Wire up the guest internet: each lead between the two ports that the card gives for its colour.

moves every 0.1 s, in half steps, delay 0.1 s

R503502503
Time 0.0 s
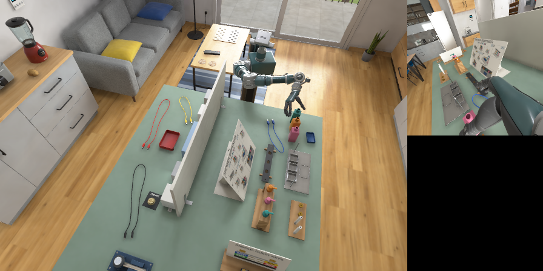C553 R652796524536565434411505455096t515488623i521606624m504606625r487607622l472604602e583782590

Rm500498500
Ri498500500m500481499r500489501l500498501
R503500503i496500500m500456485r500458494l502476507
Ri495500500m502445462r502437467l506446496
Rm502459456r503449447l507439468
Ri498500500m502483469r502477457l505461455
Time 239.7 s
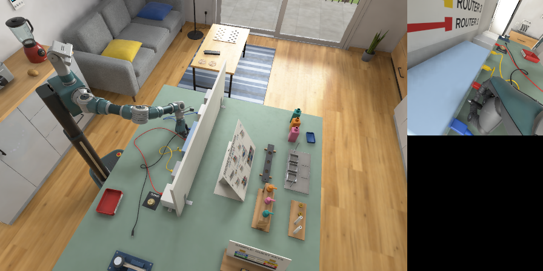C553 R468850516533594494479501402001t519534607i519556608m506545563r490543555l478543550e402769494

R507498496
R506498497
R506498497t501511494i502489493r500500501l500499501
R507498496t502513493i503487492
R507498496t503515491i503485490
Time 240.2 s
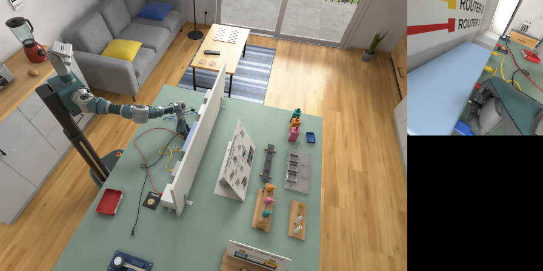C553 R470850516533594494479501402001t518534607i519556608m506545563r490543556l478542551e403770495

R506498497t503517490i503484489
Rt504519488i504482487l501500500
Rt504521487i505481486
hold
hold
R501496499
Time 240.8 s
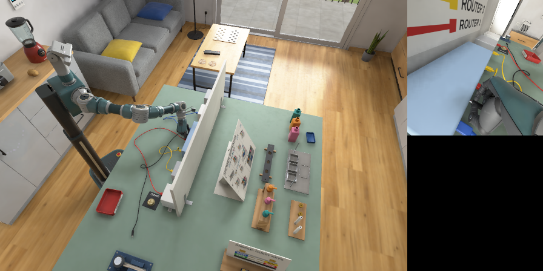C553 R471850516533594494480501402001t518535606i519556608m506545563r490543556l478542551e403770496

hold
hold
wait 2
R507494499t504523484i505478483
R514492501t504524484
R518492502i506478482
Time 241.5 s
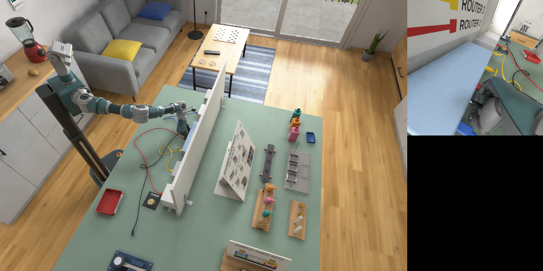C553 R471850515533594494479501402000t517536606i518557609m506545563r490543556l478542551e403770497

R520492504i506477481
hold
hold
R513494502
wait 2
R504496502t503512493i503486492e501490504
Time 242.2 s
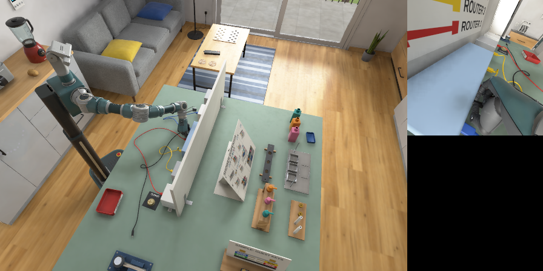C553 R472850515533594494479501402000t515537606i518557609m506545563r490543556l478542551e403770498

R497498500t500499500i500499500e501492499
R497498500i500501500
R496498501t500498500i500502500
R493498501499502496500t500498500i500502500
R489500502497504491500t500497501i500502500
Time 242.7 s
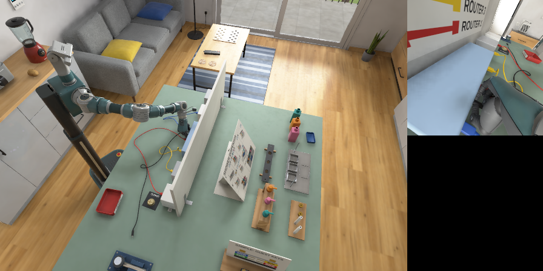C553 R472850516534594494479501402002t515535606i518560610m506545563r490543556l478542551e403769497

R484502504495508483500t501496500i499505499m500499504r500498503l500499503
R483504505494510479500t502497500m500498507r500499503
R484504506494508481500i500502499m500498507r500498507l500498506
R488504505496506487500t501497501i500501499m500500506
R491502503t500496502m500500505r500500504l500500503
